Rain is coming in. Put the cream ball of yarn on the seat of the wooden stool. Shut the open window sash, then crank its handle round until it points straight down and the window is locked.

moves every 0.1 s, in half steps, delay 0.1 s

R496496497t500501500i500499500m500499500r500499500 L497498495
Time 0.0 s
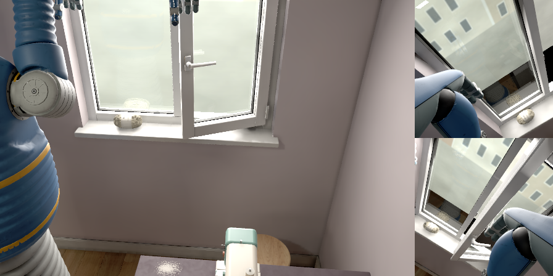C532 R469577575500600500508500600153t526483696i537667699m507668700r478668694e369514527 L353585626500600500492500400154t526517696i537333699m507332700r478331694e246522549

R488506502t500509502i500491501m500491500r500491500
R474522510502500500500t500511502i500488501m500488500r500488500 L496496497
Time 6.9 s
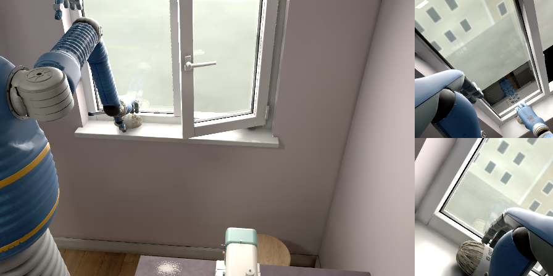C532 R384741680503591541507458591095t527514698i537635700m507635700r478636694e382595578 L353585626500600500492500400154t526517696i537333699m507332700r478331694e247521549

Rt500504500i500495500m500495500r500495500
Rt500504500i500495500m500495500r500495500
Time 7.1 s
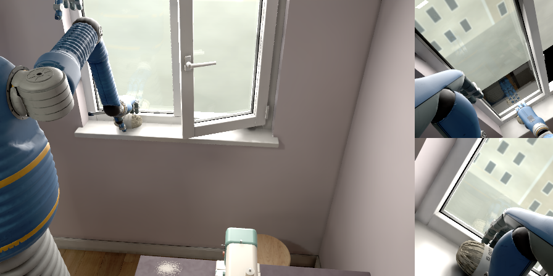C532 R384741680503591541507458591089t527516698i537631700m507632700r478633694e382595578 L353585626500600500492500400154t526517696i537333699m507332700r478331694e247521549

Rt500504500i500495500m500495500r500495500
Rt500504500i500495500m500495500r500495500
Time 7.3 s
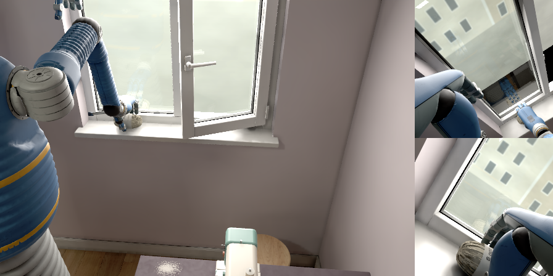C532 R384741680503591541507458591084t527519698i537629700m507629700r478630694e382595578 L353585626500600500492500400154t526517696i537333699m507332700r478331694e247521549

Rt500504500i500495500m500499500r500495500
Rt500504500i500495500m500501500r500495500
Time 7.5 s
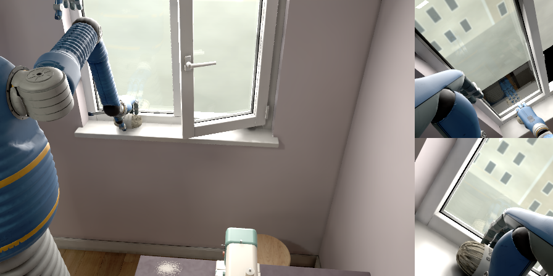C532 R384741680503591541507458591079t527521698i537625700m507626700r478627694e382595578 L353585626500600500492500400154t526517696i537333699m507332700r478331694e247521549

Rt500499500i501500500m500499500r500495500
Rt500503500i500499500r500496500
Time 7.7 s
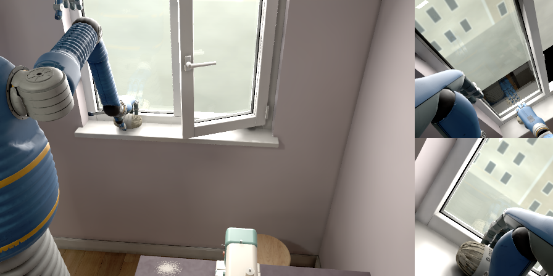C532 R384741680503591541507458591077t527522698i537624700m507627700r478624694e382595578 L353585626500600500492500400154t526517696i537333699m507332700r478331694e247521549

Rt500507499i500497499m500497499r500499500
Rt500510499i500495499m500497499r500498500
hold
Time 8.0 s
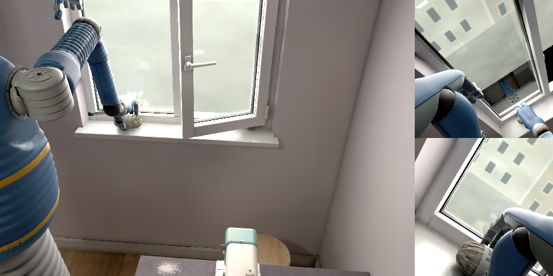C532 R384741680503591541507458591074t527524698i537623699m507625699r478622694e382595578 L353585626500600500492500400154t526517696i537333699m507332700r478331694e247521549

Rt500509499i500494500m500496500
hold
Rt500509499i500494500m500496500r500498499
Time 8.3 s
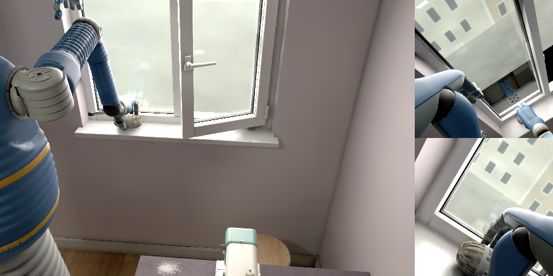C532 R384741680503591541507458591072t527525698i537622699m507624699r478621694e382595578 L353585626500600500492500400154t526517696i537333699m507332700r478331694e247521549

Rt500509500r500498499
Rt500510500i500494500m500496500
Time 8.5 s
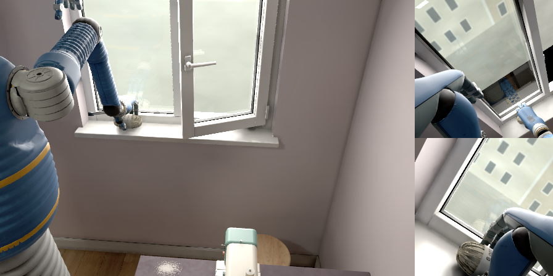C532 R384741680503591541507458591070t527526698i537621700m507622699r478620693e382595578 L353585626500600500492500400154t526517696i537333699m507332700r478331694e247521549

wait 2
R496496497
hold
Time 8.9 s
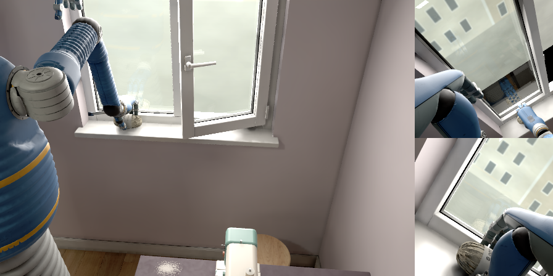C532 R384741680503591541507458591066t527528698i537619700m507621700r478620693e382595578 L353585626500600500492500400154t526517696i537333699m507332700r478331694e247521549

Rt500510499i500493499m500495499
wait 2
R508482485
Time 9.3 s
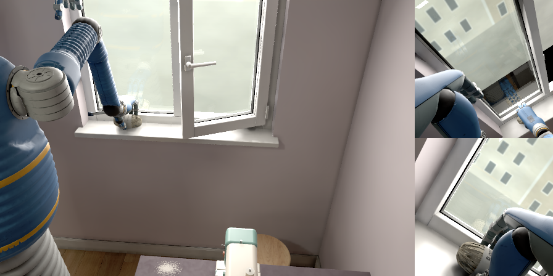C532 R384741680503591541507458591064t527529698i537618700m507619700r478619693e382595578 L353585626500600500492500400154t526517696i537333699m507332700r478331694e247521549

R523466471500502500500
R544460450500506500500t500510498i500494499m500496499
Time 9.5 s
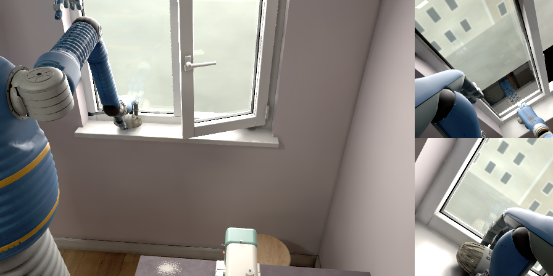C532 R385740679503591541507458591063t527529698i537617700m507619699r478619693e382594578 L353585626500600500492500400154t526517696i537333699m507332700r478331694e247521549

R559468434500512500500
R569494418500518500500
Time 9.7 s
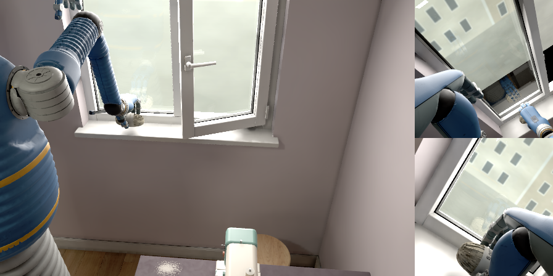C532 R389736674504591542509458590061t527530698i537617700m507618699r478619693e383589578 L353585626500600500492500400154t526517696i537333699m507332700r478331694e247521549

R574514412498522500500
R576530411498522500500
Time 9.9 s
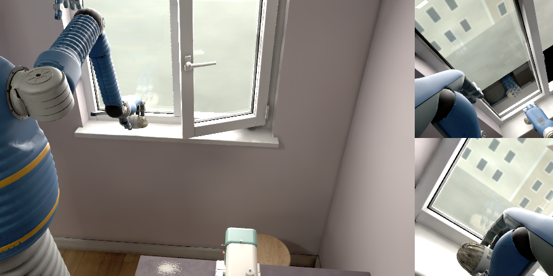C532 R396736666507590542515457589060t527531698i537616699m507618699r478619693e385586577 L353585625500600500492500400154t526517696i537333699m507332700r478331694e247521549

R576534411498524500500
R575536408498524500500
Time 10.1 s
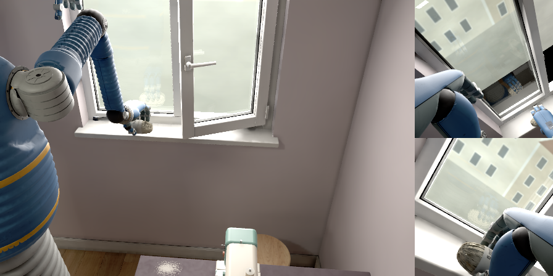C532 R404739658510591541521457588059t527532697i537616699m507618699r478619693e388588577 L353585626500600500492500400154t526517696i537333699m507332700r478331694e246522549

R575534408498526500500
R575532408498526500500
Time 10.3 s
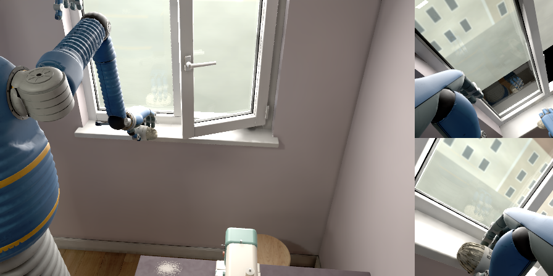C532 R411743650512591540529458586059t527532697i537616699m507617699r478619693e390590577 L353585626500600500492500400154t526517696i537333699m507332700r478331694e246522549

R577534409498526498500i500494500m500496500
R578536411498524498500
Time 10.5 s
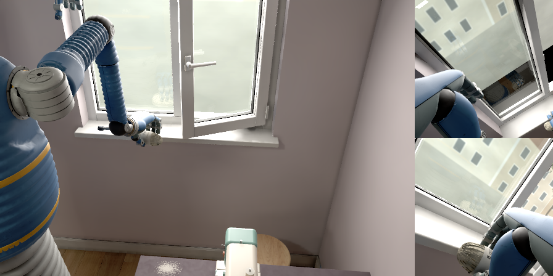C532 R419746641516591539536458583058t527532697i537615699m507617699r478619693e393593578 L353585626500600500492500400154t526517696i537333699m507332700r478331694e246522549

R580536415498524498500
R585536418498522500500t500509499m500496499
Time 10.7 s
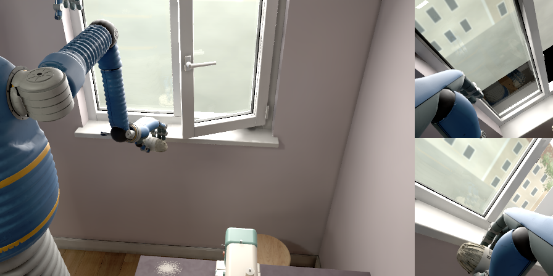C532 R426750633519591538542458580057t527532697i537614700m507616700r478619693e396597578 L353585626500600500492500400154t526517696i537333699m507332700r478331694e246522549

R589534423498522500500
R592534427498522500500
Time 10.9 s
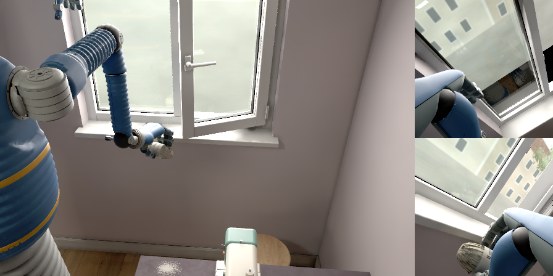C532 R435753625522591536548458577057t527532697i537614700m507616700r478619693e400601578 L353585626500600500492500400154t526517696i537333699m507332700r478331694e246522549

R593534431498520500500t500509499i500494499
R597534436498520498500e544546491
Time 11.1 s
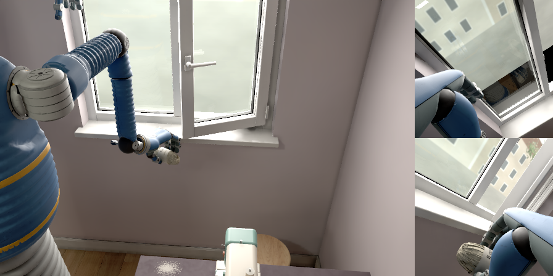C532 R444757619524591534553458574056t527533697i537614700m507616699r478619693e406605577 L353585626500600500492500400154t526517696i537333699m507332700r478331694e246522549

R599532438498518498500
R600532442498518498500
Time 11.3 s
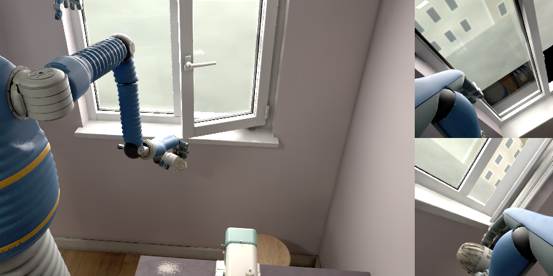C532 R454761613526591533558458570055t527533697i537613700m507615699r478619693e411609576 L353585626500600500492500400154t526517696i537333699m507332700r478331694e246522549

R602532445498518498500
R605532449500516498500
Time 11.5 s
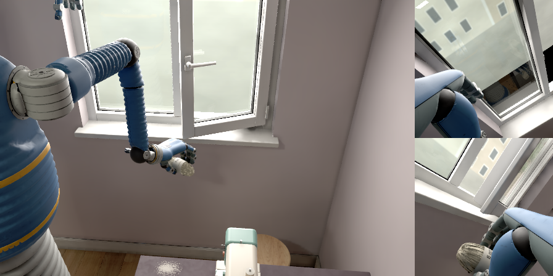C532 R464765607528591531562458567055t527533697i537613700m507615699r478619693e416613575 L353585626500600500492500400154t526517696i537333699m507332700r478331694e246521549

R605532451500516500500
R606532454500516500500
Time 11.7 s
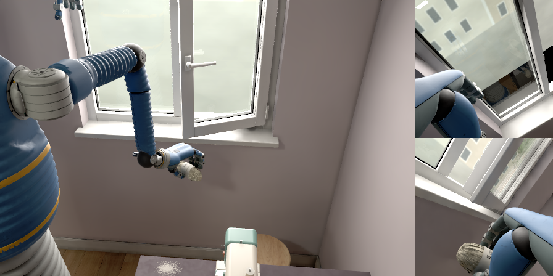C532 R474768603529591529565458564054t527533697i537613700m507615699r478619693e421617573 L353585626500600500492500400154t526517696i537333699m507332700r478331694e246521549

R607532460500514498500
R607532462500514498500
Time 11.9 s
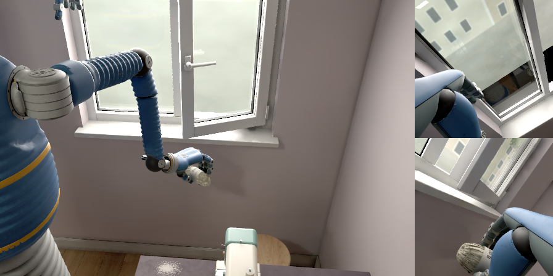C532 R485772599530591528569459560054t527534697i537613700m507615699r478619693e427620570 L353585626500600500492500400154t526517696i537333699m507332700r478331694e246521549

R607530464500514498500
R608528466500514498500
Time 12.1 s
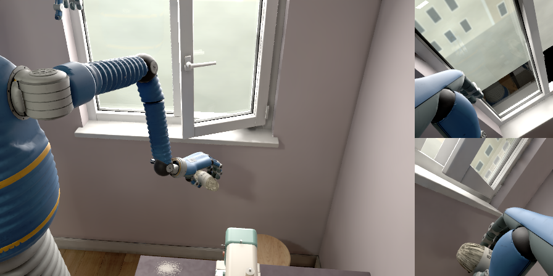C532 R495776595532591526571459557054t527534697i537613700m507615699r478619693e433625567 L353585626500600500492500400154t526517696i537333699m507332700r478331694e246521549

R610530466498512498500
R612530471500510498500t500509499m500496499
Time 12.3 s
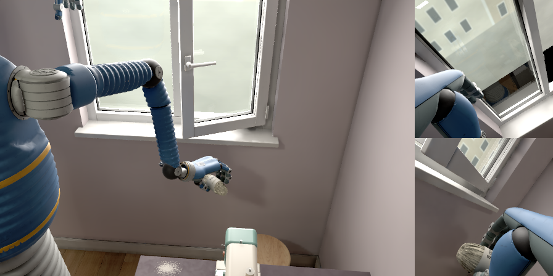C532 R506780592533591525573459554054t527534697i537613700m507615699r478619693e438628564 L353585626500600500492500400154t526517696i537333699m507332700r478331694e245521549

R611530473500510498500
R611528475500510498500
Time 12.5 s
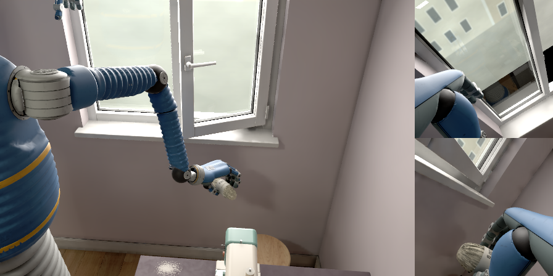C532 R517783590533591523575459552053t527534698i537613700m507615699r478619693e443633560 L353585626500600500492500400154t526517696i537333699m507332700r478331694e245521549

R611526475500512498500
R611526475500512498500
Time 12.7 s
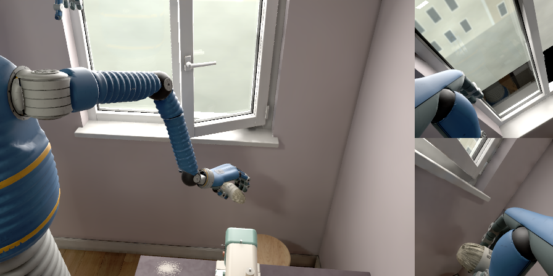C532 R529787587534591522577459550053t527534698i537612700m507614699r478619693e447637556 L353585626500600500492500400154t526517696i537333699m507332700r478331694e245521549

R611526475501512496500
R609528476501510496500
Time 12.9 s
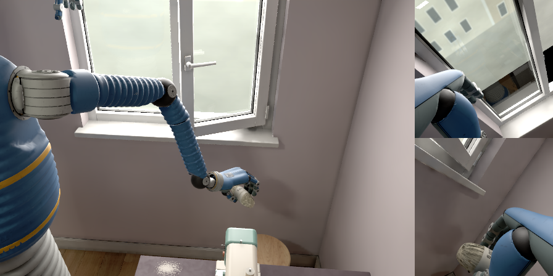C532 R540791585534592520579460547053t527534698i537612700m507614699r478619693e451642551 L353585626500600500492500400154t526517696i537333699m507332700r478331694e245521549

R607526476503510496500
R596522478503508496500
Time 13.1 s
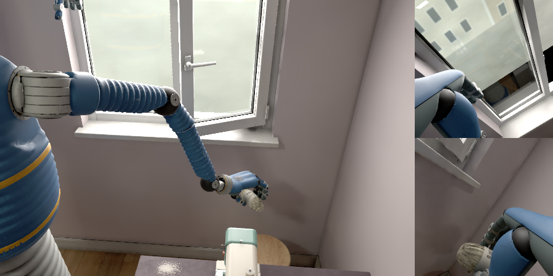C532 R551794583535592519580460544053t527534698i537612700m507614699r478619693e454648546 L353585626500600500492500400154t526517696i537333699m507332700r478331694e245521549

R584518481503508496500
R559510485t501508499i500494499
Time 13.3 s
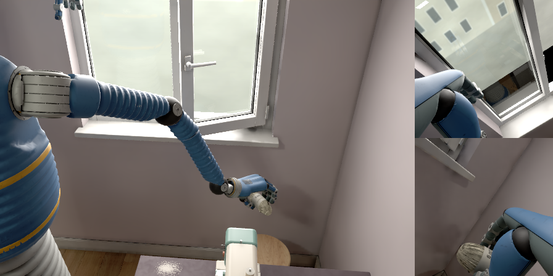C532 R561797581535592518582460542053t527535698i537612700m507614699r478619693e457655539 L353585626500600500492500400154t526517696i537333699m507332700r478331694e245521549

R538504490501504494500
hold
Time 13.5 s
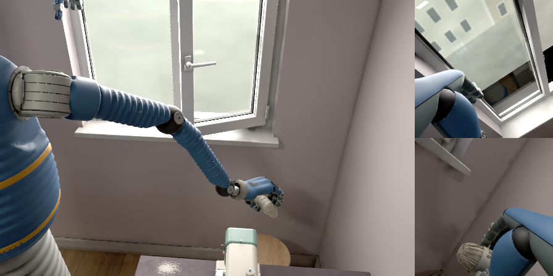C532 R567799580535592518582460540052t527534698i537612700m507614699r478619693e458661533 L353585626500600500492500400154t526517696i537333699m507332700r478331694e245521549

R500492498501502496500
R494492499
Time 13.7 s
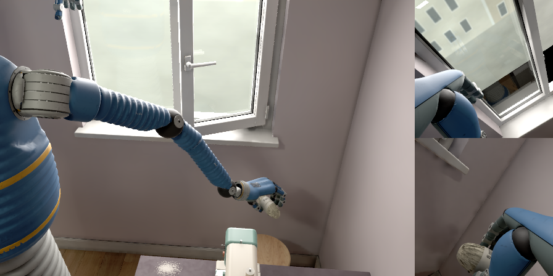C532 R569799579537591518582459540052t527534698i537612700m507614699r478619693e458663531 L353585626500600500492500400154t526517696i537333699m507332700r478331694e245521549

hold
hold
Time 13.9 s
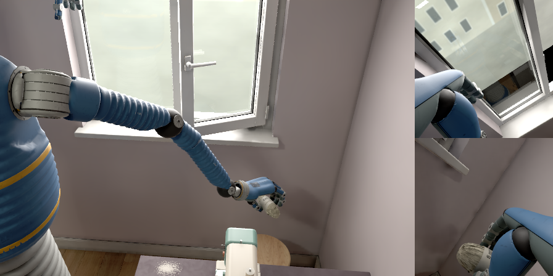C532 R568799580537591517582459539052t527534698i537612700m507614699r478619693e458663531 L352585626500600500492500400154t526517696i537333699m507332700r478331694e245521549

R497494495 L497498495
R496500497e494528489 L497504495e521518509
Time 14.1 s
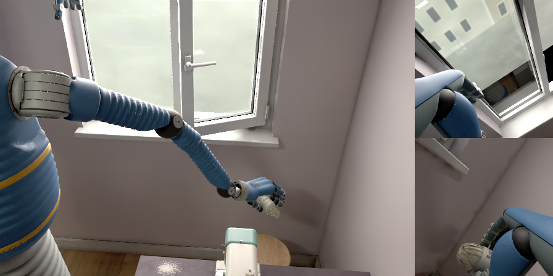C532 R568800580537591517582459539052t527534698i537611700m507614699r478619693e458664531 L353585626500600500492500400154t526517696i537333699m507332700r478331694e245521549

R496508497e493536491 L494514497e521528509
R494520497e495546491 L494526497e521540509
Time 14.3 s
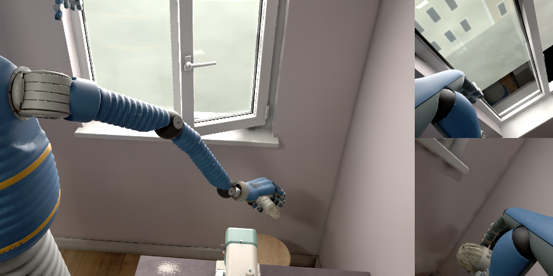C532 R568800580537591518582459539052t527534698i537611700m507614699r478619693e458665531 L353586626500600500492500400154t526517696i537333699m507332700r478331694e245522549

R496528497500500498500e498554490 L496534497e521548509
R496538497e496564487 L496542497e521556511
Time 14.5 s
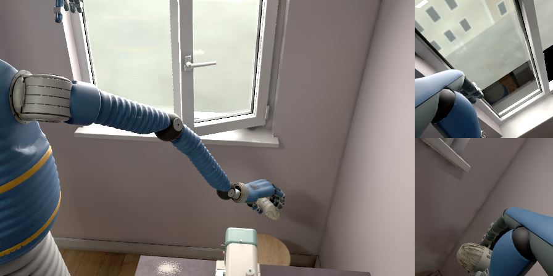C532 R568803580537591518582459539052t527535698i537611700m507614699r478619693e457667531 L353589626500600500492500400154t526517696i537333699m507332700r478331694e245524549

R499546496e495574481 L497550495e521560511
R497552495e494584475 L497558495e518560513
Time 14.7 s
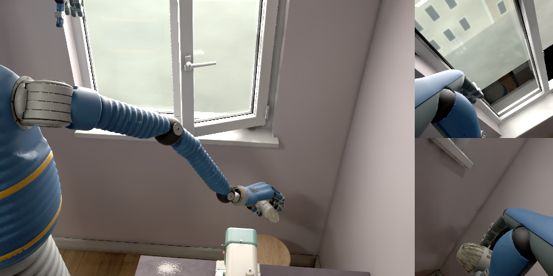C532 R568808580538591518582459539052t527535698i537611700m507614699r478619693e457671531 L353594626500600500492500400154t526517696i537333699m507332700r478331694e245529549

R497548495e493578479 L497554495e519558511
R495544495e495572483 L496550497e519558511
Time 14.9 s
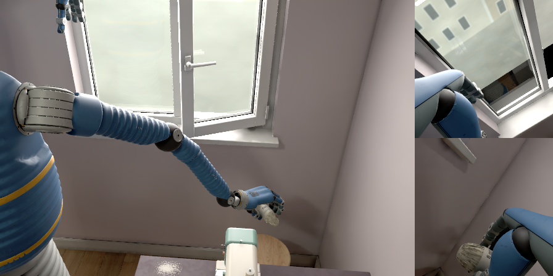C532 R568814579537591517582459539052t527535698i537611700m507614699r478619693e457678530 L353600626500600500492500400154t526517696i537333699m507332700r478331694e245533549

R496538497e496566487 L494544497e519558511
R496540497e496566485 L494544497e519558511
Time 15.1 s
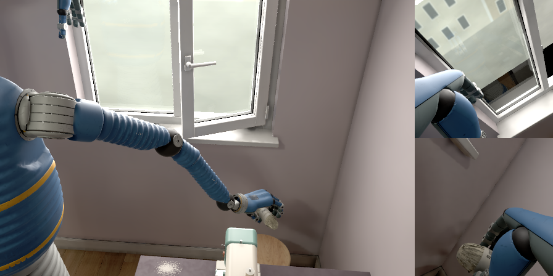C532 R568819580538591518582459539052t527535698i537611700m507614699r478619693e457683530 L353604626500600500492500400154t526517696i537333699m507332700r478331694e245538549

R496540497e496568485 L496546497e521558511
R497538495e498564488 L497544495e521558509
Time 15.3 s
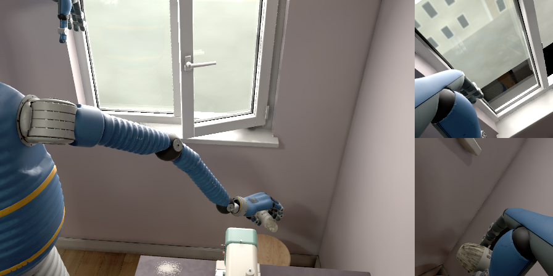C532 R568823580538591518582458539052t527535698i537611700m507614699r478619693e457688530 L352609626500600500492500400154t526517696i537333699m507332700r478331694e245543549

R497540495e498564488 L497544495e521558509
R497540495e498566488 L497546495e519558509
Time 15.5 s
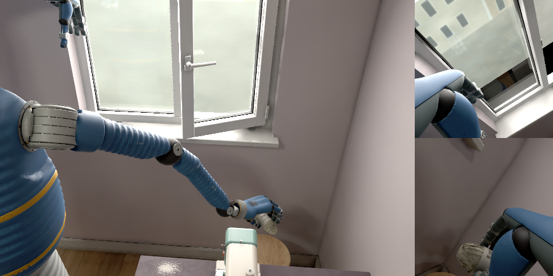C532 R568828580538591518582458539052t527535698i537611700m507614699r478619693e457693530 L353614626500600500492500400154t526517696i537333699m507332700r478331694e245547550

R497540495e496564487 L496544497e519558509
R497540495e496566487 L496546497e519558511
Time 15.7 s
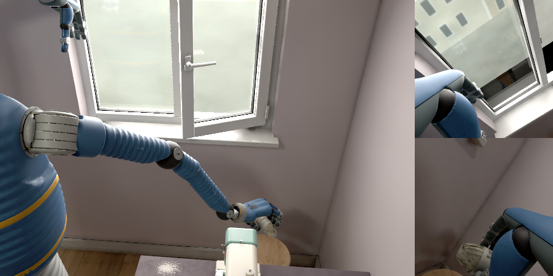C532 R568833580538591518582458539052t527535698i537611700m507614699r478619693e457697530 L353618626500600500492500400154t526517696i537333699m507332700r478331694e245552549

R496538497e498562488 L496542497e519558509
R496540497e498564488 L496546497e519558509
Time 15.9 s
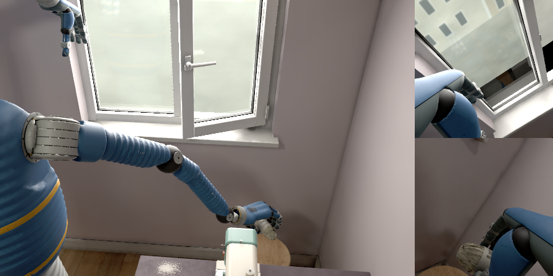C532 R568837580538591518582458539052t527535698i537611700m507614699r478619693e457702530 L353623626500600500492500400154t526517696i537333699m507332700r478331694e245557549

R496540497e498564488 L496546497e519558509
R497542495e496566487 L496548497e519558511
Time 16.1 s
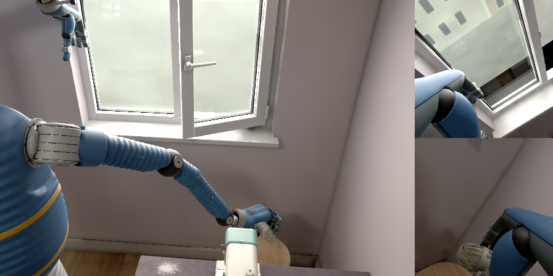C532 R568842580538591518582458539052t527535698i537611700m507614699r478619693e457706530 L353627626500600500492500400154t526517696i537333699m507332700r478331694e245561549

R497540495e496566487 L497546495e519558511
R497538495e496564487 L496544497e519556509
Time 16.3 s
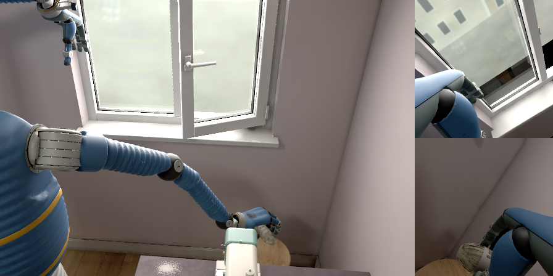C532 R568847580538591518582458539052t527535698i537611700m507614699r478619693e457711530 L353632626500600500492500400154t526517696i537333699m507332700r478331694e245566550

R496536497e498562488 L496542497e519554509
R496536497e498560490 L496540497e519554509
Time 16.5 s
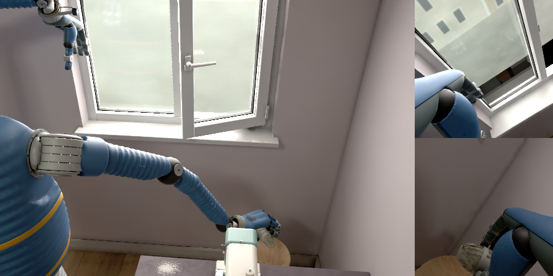C532 R568851579538591518582458539052t527535698i537611700m507614699r478619693e457716530 L353637626500600500492500400154t526517696i537333699m507332700r478331694e245571550

R496536497e498560490 L497540495e517556509
R497538495e498562490 L497542495e517556509
